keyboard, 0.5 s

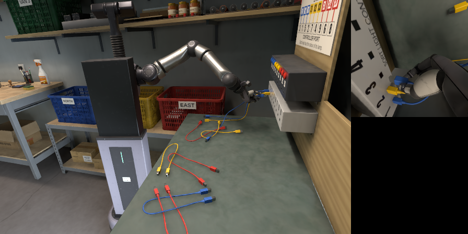R 418 340 1021, 96 3 26, -4 100 3, 2, tips 11 29 104, 13 49 105, 6 38 52, -8 36 47. Base. Camera 521, -3 39 92, 100 7 0

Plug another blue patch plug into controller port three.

> d8 r1 s5 i3 e2 j2 x2
